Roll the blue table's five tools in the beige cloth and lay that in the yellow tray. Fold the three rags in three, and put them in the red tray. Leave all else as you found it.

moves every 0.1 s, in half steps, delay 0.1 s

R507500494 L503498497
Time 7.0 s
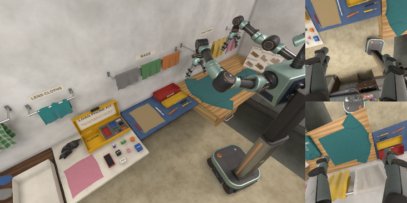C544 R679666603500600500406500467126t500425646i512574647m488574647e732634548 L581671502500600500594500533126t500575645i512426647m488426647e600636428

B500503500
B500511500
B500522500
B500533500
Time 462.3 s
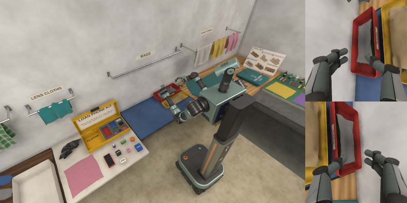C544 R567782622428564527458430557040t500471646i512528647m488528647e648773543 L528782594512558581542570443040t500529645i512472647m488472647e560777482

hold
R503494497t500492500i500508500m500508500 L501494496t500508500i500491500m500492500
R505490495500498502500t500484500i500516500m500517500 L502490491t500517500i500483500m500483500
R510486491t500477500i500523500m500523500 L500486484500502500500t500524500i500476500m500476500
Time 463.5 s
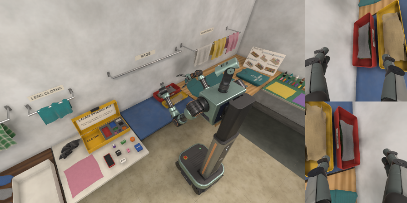C544 R577769615428564526458429557126t500424646i512573646m488573646e654775543 L528769579512558580542570443126t500575646i512426646m488426646e555779475

R527460477i500501500m500501500 L497460455
R528460479t500501500 L498460457502500500500
R526462481 L498462459
R524464482 L499466461
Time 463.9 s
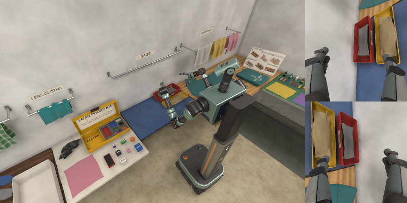C544 R583760610428564526458429557126t500425646i512574646m488574646e657776544 L527760569512557581542571443126t500575645i512426646m488426647e549779470

R523468484502500500500 L500468465
R519474485 L501474471
R517478486 L500476475
R512484491 L500484482
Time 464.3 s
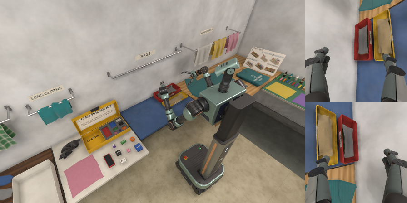C544 R586756608428564527458429556126t500425646i512574646m488574646e659775546 L527756564512558581542571443126t500575645i512426646m488426647e543779466

R509488494 L500488490
L501494494
hold
hold
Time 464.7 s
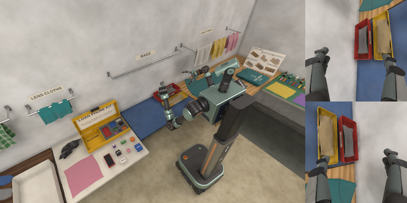C544 R587754607428564527458429556126t500425646i512574646m488574646e660775547 L527754563513558581542571443126t500575645i512426646m488426647e541778464

L502498500500500502500
hold
hold
hold
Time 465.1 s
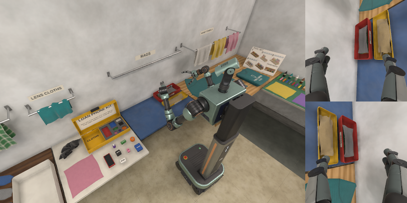C544 R587754607428564527458429556126t500425646i512574646m488574646e660775547 L527754563512558581541571443126t500575645i512426646m488426647e541778465

hold
hold
hold
hold
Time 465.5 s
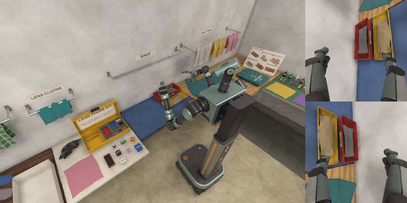C544 R587754607428564527458429556126t500425646i512574646m488574646e660775547 L527754563512558581541571443126t500575645i512426646m488426647e541778465

hold
hold
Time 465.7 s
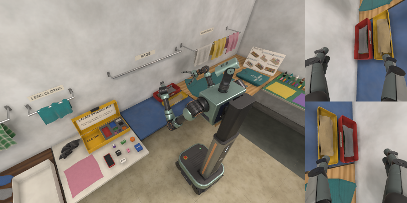C544 R587754607428564527458429556126t500425646i512574646m488574646e660775547 L527754563512558581541571443126t500575645i512426646m488426647e541778465

hold
hold
hold
hold
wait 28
done
